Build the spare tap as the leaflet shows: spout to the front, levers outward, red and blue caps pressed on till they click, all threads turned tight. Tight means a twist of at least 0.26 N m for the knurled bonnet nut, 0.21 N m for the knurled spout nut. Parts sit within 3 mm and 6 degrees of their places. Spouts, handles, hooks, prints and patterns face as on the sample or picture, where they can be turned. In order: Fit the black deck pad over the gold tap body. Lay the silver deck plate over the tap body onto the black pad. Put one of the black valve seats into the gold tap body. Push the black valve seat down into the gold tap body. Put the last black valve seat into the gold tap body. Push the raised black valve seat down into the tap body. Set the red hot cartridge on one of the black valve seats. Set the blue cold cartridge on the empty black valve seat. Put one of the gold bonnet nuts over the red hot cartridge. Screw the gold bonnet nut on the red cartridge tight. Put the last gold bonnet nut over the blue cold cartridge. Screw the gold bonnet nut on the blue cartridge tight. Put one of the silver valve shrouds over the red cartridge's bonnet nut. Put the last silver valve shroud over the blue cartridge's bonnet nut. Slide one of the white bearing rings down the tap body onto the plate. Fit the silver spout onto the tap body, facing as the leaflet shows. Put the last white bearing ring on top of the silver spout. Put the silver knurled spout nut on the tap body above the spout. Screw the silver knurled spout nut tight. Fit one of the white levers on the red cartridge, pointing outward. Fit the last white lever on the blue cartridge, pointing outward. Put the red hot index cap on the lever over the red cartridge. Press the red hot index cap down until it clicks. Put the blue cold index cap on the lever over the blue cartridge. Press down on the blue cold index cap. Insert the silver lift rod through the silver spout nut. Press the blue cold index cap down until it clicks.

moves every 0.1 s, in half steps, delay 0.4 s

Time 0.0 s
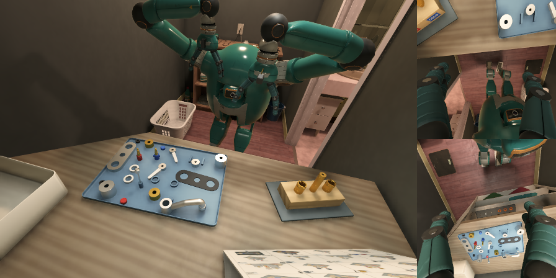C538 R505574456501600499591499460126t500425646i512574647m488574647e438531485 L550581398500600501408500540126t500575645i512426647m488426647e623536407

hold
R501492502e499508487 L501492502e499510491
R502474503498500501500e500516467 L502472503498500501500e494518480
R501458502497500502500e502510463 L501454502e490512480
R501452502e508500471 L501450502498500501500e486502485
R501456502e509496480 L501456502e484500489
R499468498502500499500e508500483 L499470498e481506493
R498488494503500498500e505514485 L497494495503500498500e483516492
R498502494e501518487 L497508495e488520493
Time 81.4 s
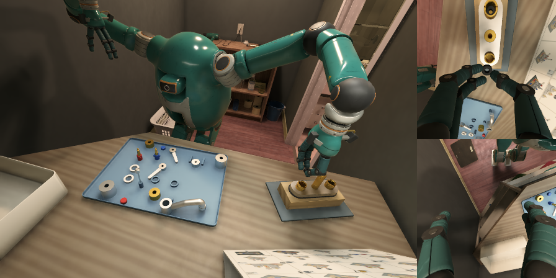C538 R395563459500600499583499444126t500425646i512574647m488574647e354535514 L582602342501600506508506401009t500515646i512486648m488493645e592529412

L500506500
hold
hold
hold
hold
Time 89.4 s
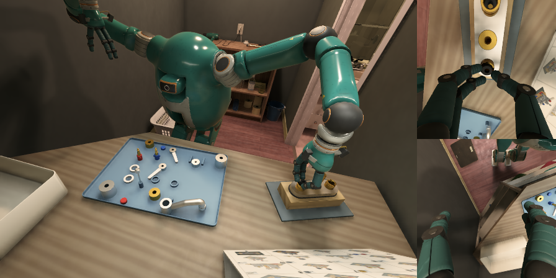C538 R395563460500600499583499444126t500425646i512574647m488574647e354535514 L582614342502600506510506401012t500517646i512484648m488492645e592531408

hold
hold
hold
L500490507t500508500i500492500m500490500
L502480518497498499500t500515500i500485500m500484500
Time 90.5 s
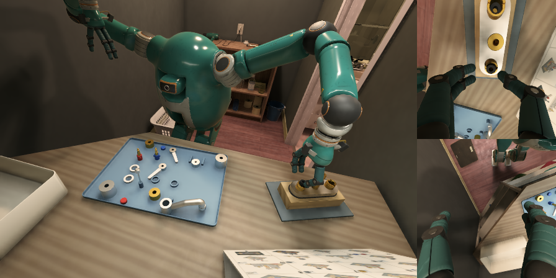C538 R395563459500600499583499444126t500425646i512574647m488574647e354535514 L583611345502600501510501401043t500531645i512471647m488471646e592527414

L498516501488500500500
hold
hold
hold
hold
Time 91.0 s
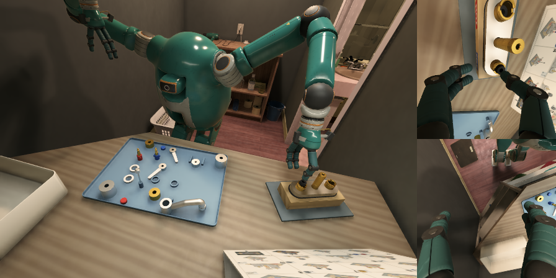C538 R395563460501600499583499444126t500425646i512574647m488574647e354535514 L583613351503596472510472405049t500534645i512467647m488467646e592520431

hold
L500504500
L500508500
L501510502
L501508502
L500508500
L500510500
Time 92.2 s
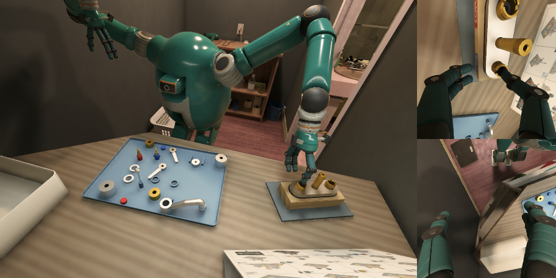C538 R395563460501600499583499444126t500425646i512574647m488574647e354535514 L583616351503595470510470405051t500535645i512467647m488467646e592519430

Lt500496500
hold
L499506503t500495500
L499512503
L499518503
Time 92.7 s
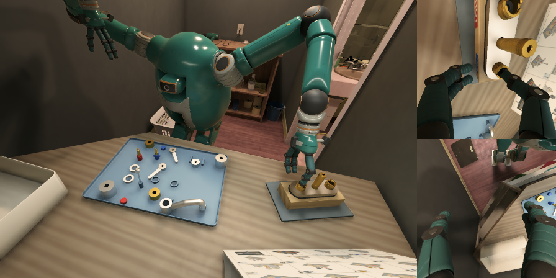C538 R395563460501600499583499444126t500425646i512574647m488574647e354535514 L583617350503595470510470405052t500536646i512467647m488467646e592520430

L498520501t500495500
L498520501t500495500
L498522501
L499520503
Lt500496499
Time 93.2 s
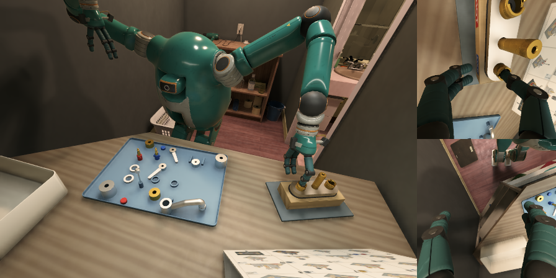C538 R395563460500600499583499444126t500425646i512574647m488574647e354535514 L583619351503595470510469405051t500535646i512467647m488467646e592520429

L498512501
hold
L498510501
L498502501
L498488501
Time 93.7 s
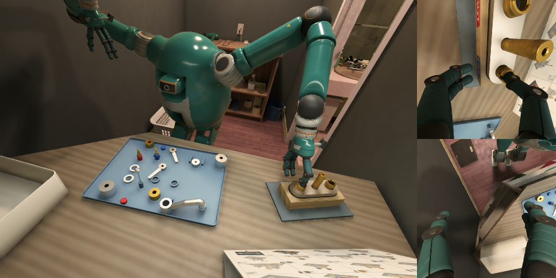C538 R395563460501600499583499444126t500425646i512574647m488574647e354535514 L583621350504595469510469406050t500534645i512467647m488467646e592520427

L498474501
L498464501
L501466502506500501500
L502476499515500502500t500501500
L501484494523500502500t500503500
L500488496525500503500
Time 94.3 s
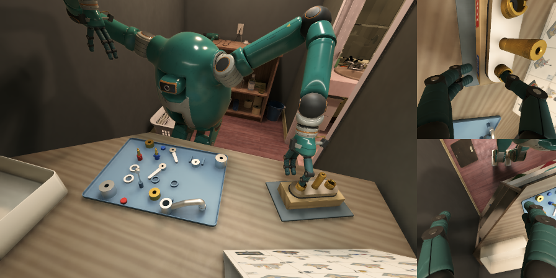C538 R395563459500600499583499444126t500425646i512574647m488574647e354535514 L583619350503595470510470405048t500532645i512467647m488467646e592520429

L501486497527500502500
L501486497527500502500e505522463
L501490497521500503500
L499496498
hold
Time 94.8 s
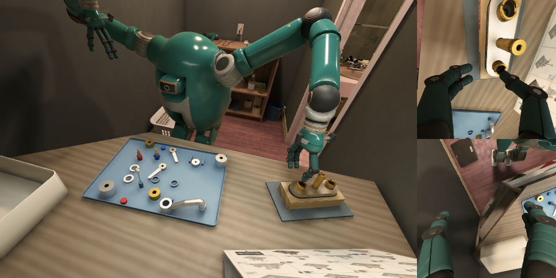C538 R395563459500600499583499444126t500425646i512574647m488574647e354535514 L583612351501599485511485402048t500533645i512467647m488467646e592521426

hold
hold
L502478499502500499500
L498456501t500497500i500504500m500504500
L488442503500508500500t500489500i500512500m500512500
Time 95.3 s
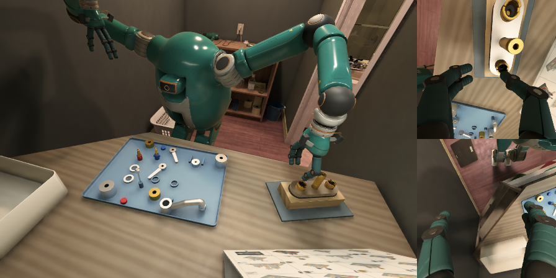C538 R395563459500600499583499444126t500425646i512574647m488574647e354535514 L583610350500600499510499401049t500533645i512467647m488467646e593525420

L474440507500520500500i500512500
L449464514500528500500t500489500i500512500m500511500
L427492516500534500500t500498499i500503499m500502499
L418508517500538500500t500499501i500503500m500502500
L418512517500538500500t500498500i500502500m500502500e503512486
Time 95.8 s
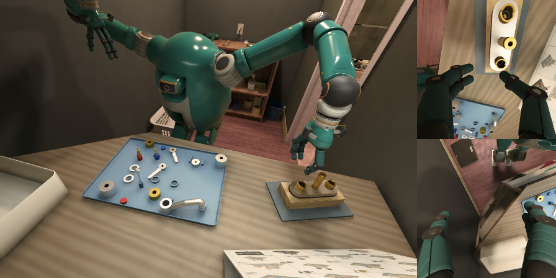C538 R395563459500600499583499444126t500425646i512574647m488574647e354535514 L582602351500600500508500400042t500530645i512471647m488471646e593523422

L419512519500536500500t500493499i500506499m500506499e504516481
L419510519501536502500t500499500i500501500m500500501
L418510520501538502500t500496499i500504499m500503499
L418512520500538500500t500502501i500499501m500499501
L419512519500536500500t500501501
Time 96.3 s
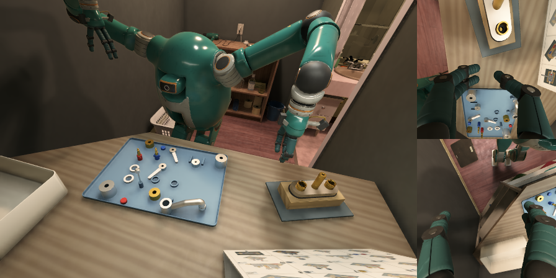C538 R395563459500600499583499444126t500425646i512574647m488574647e354535514 L564599355500600499476499403024t500521645i512481647m488480646e593523422

L419510519501536502500t500501501m500500501
L419510519501536502500i500499500
L419510519500536500500
L418512517500536500500
L416512518500536500500
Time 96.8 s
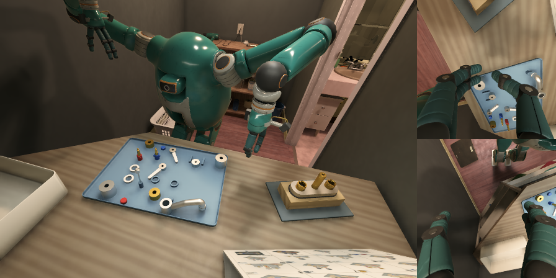C538 R395563460500600499583499444126t500425646i512574647m488574647e354535514 L541601360500600499444499417018t500518645i512484647m488482647e592527414

L418510520501538502500
L418510520501538502500
L419510519500536500500e446562423
L419512519500536500500e434558426
L416512518500536500500e426550433
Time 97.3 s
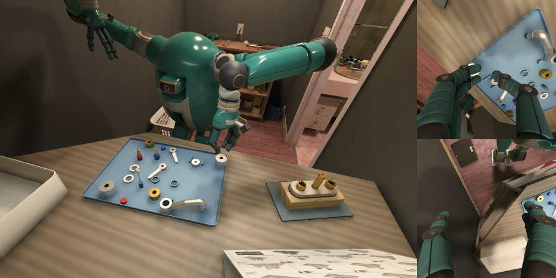C538 R395563460500600499583499444126t500425646i512574647m488574647e354535514 L519604366500600499419500441019t500518646i512483647m488483647e587538396

L418512520500536500500e421552439
L419508519500536500500e417544449
L419512519500536500500
L418510520500538500500
L418512520500538500500
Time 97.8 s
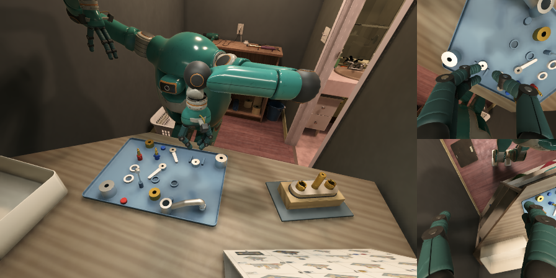C538 R395563459500600499583499444126t500425646i512574647m488574647e354535513 L497607371500600500404500473019t500518646i512483647m488483647e571555375

L419510519500536500500
L419510519501536502500
L419510519501536502500e415508490
L420512520500536500500e420490494
L424514518498536501500e426492500
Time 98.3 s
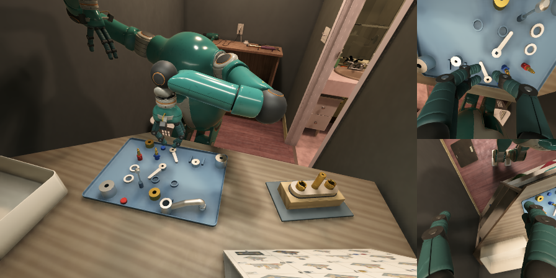C538 R395563459500600499583499444126t500425646i512574647m488574647e354535514 L474610376500600500400500508019t500518646i512483647m488483647e547565364

L433518514498532501500
L457528511500524500500
L480530506501516502500
L494520502501508502500
hold
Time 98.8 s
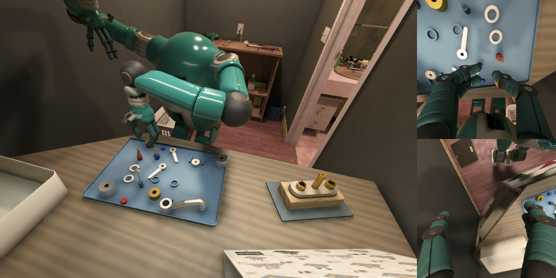C538 R395562460500600499583499444126t500425646i512574647m488574647e354535514 L453613381500600500409500541019t500518646i512483647m488483647e524567361

hold
hold
hold
L500514500
L500530500500498500500
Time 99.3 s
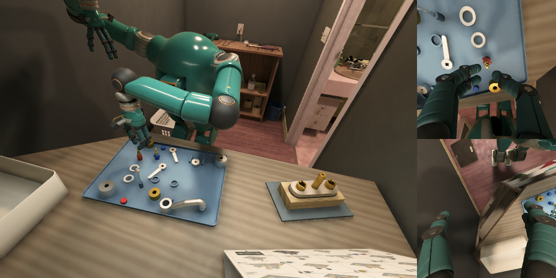C538 R395563460500600499583499444126t500425646i512574647m488574647e354535514 L446619383500600501415500553019t500518646i512483647m488483647e518570362

L499538503
L498538501
L500532500
L500522500
L501512502
hold
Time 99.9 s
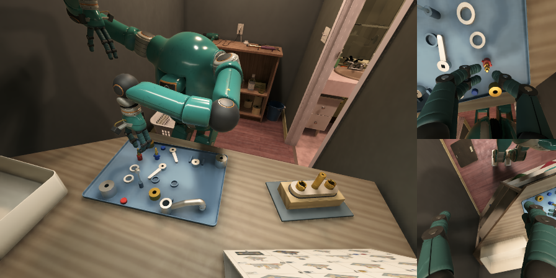C538 R395563460500600499583499444126t500425646i512574647m488574647e354535514 L446624383500600500415500552019t500518646i512483647m488483647e518573362

hold
Lt500496500i500504500m500505500
Lt500495500i500505500m500506500
Lt500495500i500505500m500506500
Lt500495500i500505500m500506500
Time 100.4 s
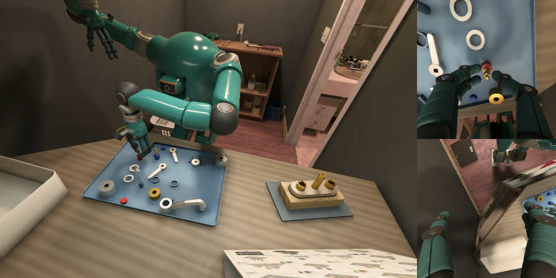C538 R395563460500600499583499444126t500425646i512574647m488574647e354535514 L446629383500600501415500552019t500518646i512483647m488483647e519576362

Lt500495500i500505500m500506500
Lt500495500i500505500m500506500
Lt500498499i500502499m500502499
Lt500496498i500504498m500502498
hold
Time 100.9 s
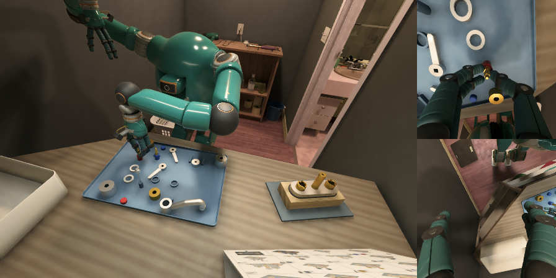C538 R395563460500600499583499444126t500425646i512574647m488574647e354535514 L446629383500600501415500552006t500512646i512488647m488490647e519576362

L500496500t500494498i500507498m500503499
L500490500t500495498
L500480500
L500474500
L500474500
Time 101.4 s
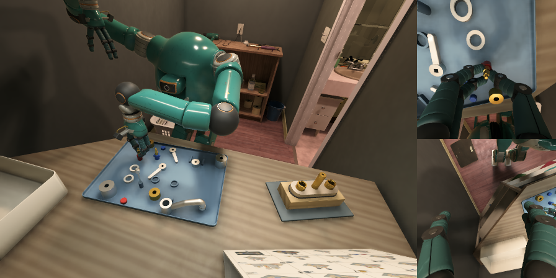C538 R395563459500600499583499444126t500425646i512574647m488574647e354535514 L446629383500600501415500552002t500510645i512489647m488495645e519576362

L500480500
L500490500
hold
L500500500
hold
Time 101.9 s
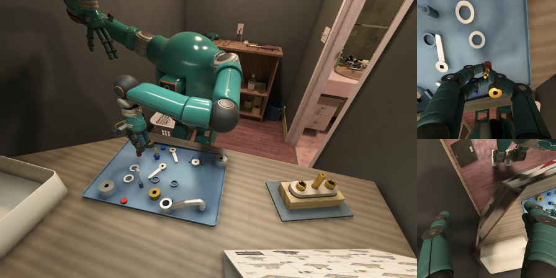C538 R395563460500600499583499444126t500425646i512574647m488574647e354535514 L446623383500600500415500552000t500510645i512489648m488497645e518573362

hold
L500478500
L502454499500498500500
L514438496498486501500
L532438491500474500500
L556456488502468499500
L574478481502464499500
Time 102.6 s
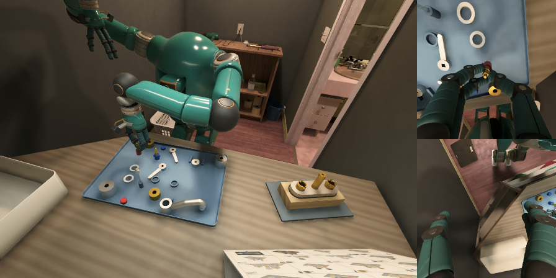C538 R395563459501600499583499444126t500425646i512574647m488574647e354535514 L446621383500600501415500552000t500510645i512489648m488497645e518571362

L581490479502462499500
L582490480502462499500
L581490481502462499500
L581490481502462499500
L581490479502462499500
